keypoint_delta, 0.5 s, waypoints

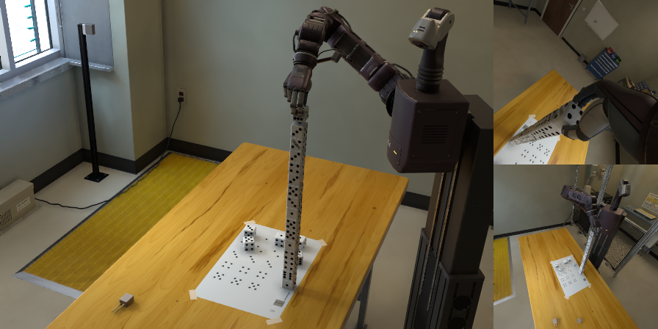R 159 660 1565, 0 100 0, -38 0 -92, 33, tips 12 15 105, 20 60 105, 5 60 105, -8 35 47, -18 35 43. Base. Camera 1261, 1 47 88, 100 -2 0

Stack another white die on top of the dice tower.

R503510496489500490499501518t501516497i499492499m500492497r499501499l500499501 B500500500
